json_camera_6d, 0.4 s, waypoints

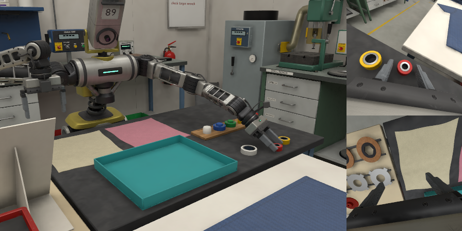R -440 -14 1074, 0 95 30, 80 -18 58, 110. L 388 111 1167, 67 70 -24, -55 25 -80, 58. Base. Camera 473, 0 -95 -30
{"right": {"position": [-0.440, -0.014, 1.074], "rotation": [-0.606, -0.236, 0.759, 0.795, -0.183, 0.578], "gripper": 0.110}, "left": {"position": [0.388, 0.111, 1.167], "rotation": [0.504, -0.664, -0.552, -0.546, 0.251, -0.800], "gripper": 0.058}, "base": [0.000, 0.000, 0.000]}

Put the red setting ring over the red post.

{"right": {"position": [-0.440, -0.014, 1.074], "rotation": [-0.607, -0.236, 0.759, 0.795, -0.183, 0.578], "gripper": 0.110}, "left": {"position": [0.388, 0.111, 1.167], "rotation": [0.497, -0.669, -0.553, -0.546, 0.255, -0.798], "gripper": 0.024}, "base": [0.000, 0.000, 0.000]}
